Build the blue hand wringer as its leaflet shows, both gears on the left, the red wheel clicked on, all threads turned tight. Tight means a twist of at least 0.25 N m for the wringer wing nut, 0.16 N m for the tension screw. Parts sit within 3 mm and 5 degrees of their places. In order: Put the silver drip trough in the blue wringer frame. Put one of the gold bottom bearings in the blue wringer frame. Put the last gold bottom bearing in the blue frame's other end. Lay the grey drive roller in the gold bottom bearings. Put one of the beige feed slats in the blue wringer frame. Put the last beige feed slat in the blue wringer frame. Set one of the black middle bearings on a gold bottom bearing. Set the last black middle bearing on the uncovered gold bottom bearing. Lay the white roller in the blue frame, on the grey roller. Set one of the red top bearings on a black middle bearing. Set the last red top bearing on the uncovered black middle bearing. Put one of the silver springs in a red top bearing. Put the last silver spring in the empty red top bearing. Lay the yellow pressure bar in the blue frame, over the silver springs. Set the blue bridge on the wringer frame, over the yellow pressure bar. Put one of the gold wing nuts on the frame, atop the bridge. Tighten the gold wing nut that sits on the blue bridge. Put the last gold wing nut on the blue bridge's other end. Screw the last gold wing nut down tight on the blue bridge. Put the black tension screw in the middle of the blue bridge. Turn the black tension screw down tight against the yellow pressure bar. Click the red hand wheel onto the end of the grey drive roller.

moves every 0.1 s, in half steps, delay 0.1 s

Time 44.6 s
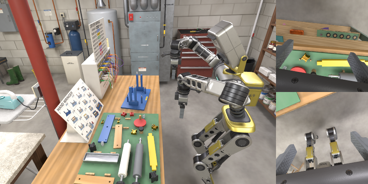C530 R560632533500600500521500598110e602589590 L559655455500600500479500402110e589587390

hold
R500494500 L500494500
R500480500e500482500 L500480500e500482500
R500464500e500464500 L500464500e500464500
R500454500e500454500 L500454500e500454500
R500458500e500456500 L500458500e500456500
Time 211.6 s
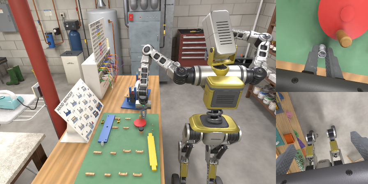C530 R646621573500600500600500491110e708578539 L503701504500600500400500509015e518591548

L499432520500524500500
L497426539500532500500
L496428559500536500500
L496436572498536499500
L495448579498538499500
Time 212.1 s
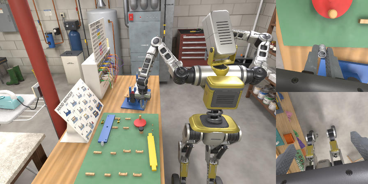C530 R646621573500600500600500491110e708578539 L503684512500600500405499531015e535578553

L496458581501538498500
L496464581501538498500
L494466580500538500500
L495466579500538500500
L495466579503536499500e536490496
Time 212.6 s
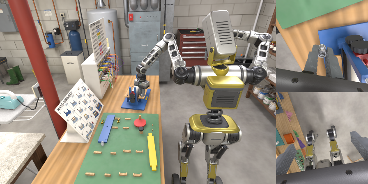C530 R646621573500600500600500491110e708578539 L502672534500600499422501563015e556574556

L495468579503536499500e527492496
L495468579500538500500e523496499
L495468579500538500500
L495466579500536500500
L495466579500538500500
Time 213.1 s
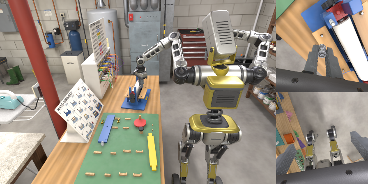C530 R646620573500600500600500491110e708577539 L501663555500600500448501586015e564573556

L495466579500538500500
L494468580503536499500
L496466581503536499500
L495466583500538500500
L496464586500538500500
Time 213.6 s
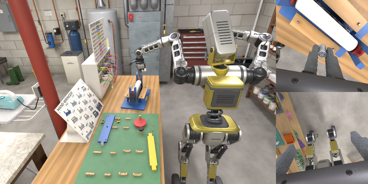C530 R646621573500600500600500491110e708578539 L499654577501600500481500598015e564574557

L494466589501536498500
L494474594503536499500
L495486592502534501500
L497512566502526501500
L497534537502518501500e476522508
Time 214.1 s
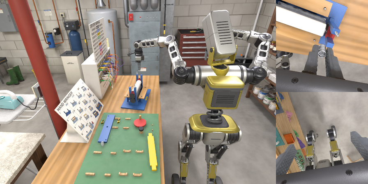C530 R646621573500600500600500491110e708578539 L498646603500600499518501598015e554582561

L499544515e487518507
L500544504
L500540500500500500500
L500534500
L500522500
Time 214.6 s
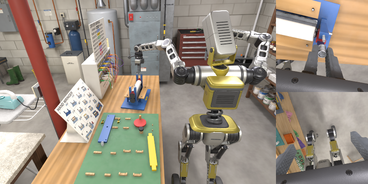C530 R646621573500600500600500491110e708578539 L498656606500600500523500597015e553586562

hold
hold
hold
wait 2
L501504498
L499508497
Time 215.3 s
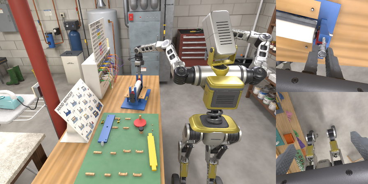C530 R646621573500600500600500491110e708578539 L498659606500600500523500597015e553588562

L499512497
L498512499
L500512500
L500512500
L500512500
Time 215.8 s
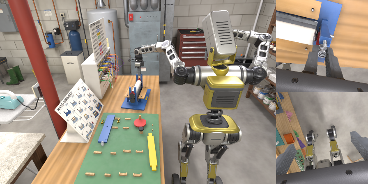C530 R646621573500600500600500491110e708578539 L497662606500600499523500597015e552589563

L500512500
L500512500
L500512500
L500512500
L500510500
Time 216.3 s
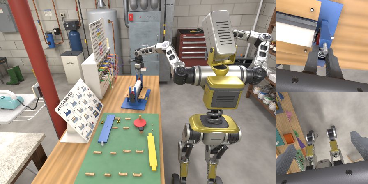C530 R646621573500600500600500491110e708578539 L497666606500600500523500597015e552590563

L500510500
L500512500
L500512500
L500512500
L500512500
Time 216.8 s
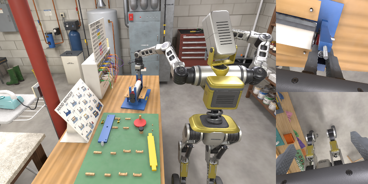C530 R646621573500600500600500491110e708578539 L498669606500600500523500597015e552592564

L500510500
hold
hold
L500500500500500500510
L500500500500500500509
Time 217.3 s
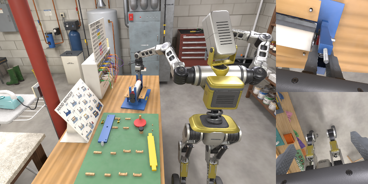C530 R646621573500600500600500491110e708578539 L498670606500600500523500597025e552593564

hold
L500488500
L500472500
L500452500
L500436500
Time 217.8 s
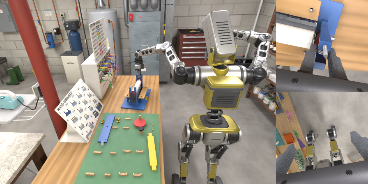C530 R646621573500600500600500491110e708578539 L498666606500600500523500597024e552591564

L498426495500496500500
L494422486500492500500
L483436459500484500500
L468458427500476500510e499452477
L459478406498472499500
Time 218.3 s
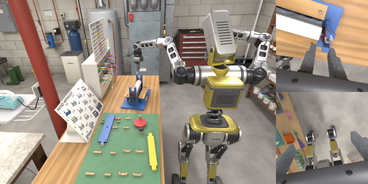C530 R646621573500600500600500491110e708578539 L495648600500600500514500599024e554582560

L457490401498470499500
L457502401500468500500
L459510402500468500500
L459516402500466500500
L458522404500466500500
